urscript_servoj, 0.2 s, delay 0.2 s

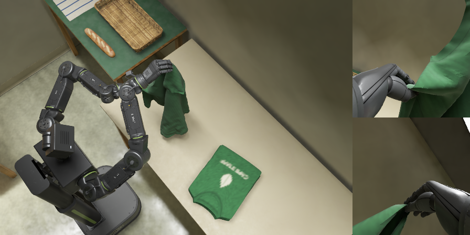R joints 129 17 -71 64 25 -67 52, 620 -120 771, 92 -16 -35, 35 -6 94, 0, tips 12 36 105, 21 43 106, 2 42 107, -11 38 103, -23 40 92. L joints 99 38 -76 119 29 -73 136, 573 25 436, 61 -69 -39, -80 -54 -27, 0, tips 14 -32 104, 17 -43 105, 5 -40 106, -11 -38 102, -23 -75 92. Torso joints 689. Base. Camera 181 -775 2030, 23 33 -92, 77 -64 -4
servoj([2.2488, 0.3023, -1.2373, 1.1104, 0.4371, -1.1622, 0.9050]) # right
rq_move(255) # right
set_thumb([0.012, 0.036, 0.105]) # right
set_index([0.021, 0.043, 0.106]) # right
set_middle([0.002, 0.042, 0.107]) # right
set_ring([-0.011, 0.038, 0.103]) # right
set_little([-0.023, 0.040, 0.092]) # right
servoj([1.7234, 0.6658, -1.3312, 2.0748, 0.5008, -1.2687, 2.3750]) # left
rq_move(255) # left
set_thumb([0.014, -0.032, 0.104]) # left
set_index([0.017, -0.043, 0.105]) # left
set_middle([0.005, -0.040, 0.106]) # left
set_ring([-0.011, -0.038, 0.102]) # left
set_little([-0.023, -0.075, 0.092]) # left
set_torso([0.689])
set_base([0.000, 0.000, 0.0000])

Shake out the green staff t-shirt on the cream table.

servoj([2.2322, 0.3792, -1.2003, 1.1758, 0.5100, -1.1312, 0.8613]) # right
set_thumb([0.015, 0.060, 0.096]) # right
set_index([0.016, 0.029, 0.100]) # right
set_middle([0.004, 0.033, 0.102]) # right
set_ring([-0.010, 0.039, 0.103]) # right
set_little([-0.023, 0.041, 0.092]) # right
servoj([1.8211, 0.7692, -1.3263, 2.0666, 0.5975, -1.2040, 2.1855]) # left
set_thumb([0.015, -0.049, 0.097]) # left
set_index([0.016, -0.032, 0.101]) # left
set_middle([0.004, -0.033, 0.102]) # left
set_little([-0.023, -0.074, 0.092]) # left
set_base([0.000, 0.000, -0.0002])
